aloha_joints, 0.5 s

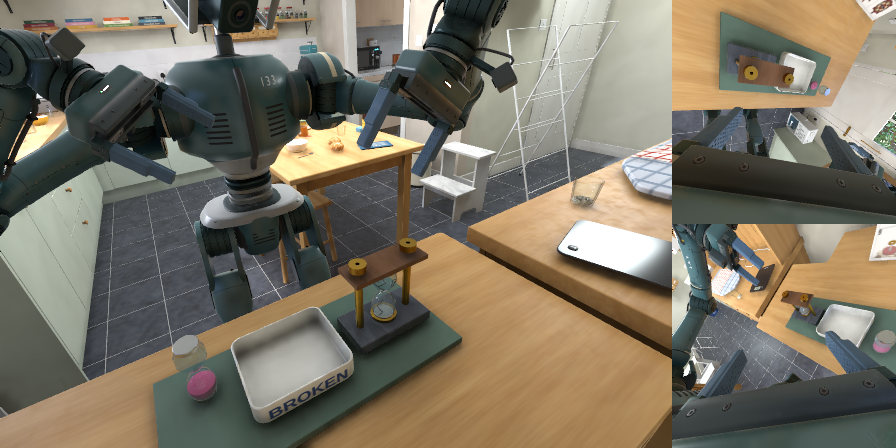R joints 56 55 -19 131 -79 79 28, 375 -129 324, 32 76 -57, 72 -59 -37, 110. L joints 80 37 -47 87 -77 101 -120, 497 134 290, -1 -55 -83, 12 -83 55, 110. Torso joints 426. Base. Camera 875 -125 437, -80 34 -49, 42 90 -7
[1.403, 0.641, -0.829, 1.513, -1.352, 1.759, -2.096, 1.00, 0.970, 0.954, -0.330, 2.279, -1.371, 1.372, 0.494, 1.00, 0.426, 0.000, 0.000, 0.000]

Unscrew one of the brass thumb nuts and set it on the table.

[1.607, 0.552, -1.170, 1.415, -1.387, 1.783, -2.316, 1.00, 0.995, 0.948, -0.334, 2.269, -1.364, 1.384, 0.503, 1.00, 0.420, 0.000, 0.000, 0.000]
